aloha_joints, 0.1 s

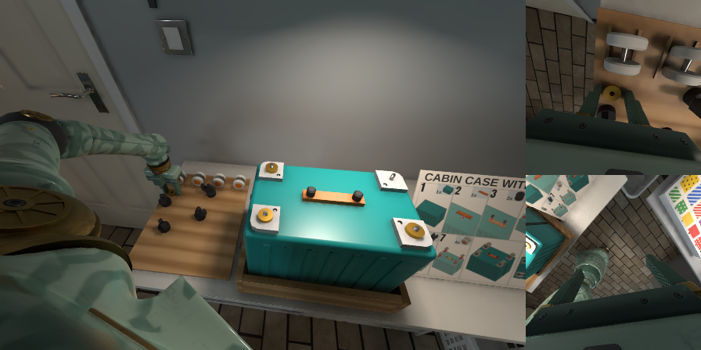R joints 117 -23 67 96 -2 159 28, 415 -390 501, 0 0 -100, 0 -100 0, 110. L joints 58 80 -91 68 117 -58 -153, 341 634 21, 0 -1 -100, 47 -89 0, 42. Torso joints 306. Base. Head 38 45. Camera 143 50 624, 56 43 -71, 61 -79 0
[1.018, 1.401, -1.595, 1.183, 2.042, -1.017, -2.677, 0.38, 2.039, -0.400, 1.171, 1.673, -0.035, 2.777, 0.496, 1.00, 0.306, 0.000, 0.000, 0.000, 0.662, 0.786]

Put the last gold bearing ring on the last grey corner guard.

[1.017, 1.404, -1.594, 1.189, 2.036, -1.011, -2.674, 0.38, 2.038, -0.400, 1.171, 1.673, -0.035, 2.777, 0.496, 1.00, 0.306, 0.000, 0.000, 0.000, 0.662, 0.786]
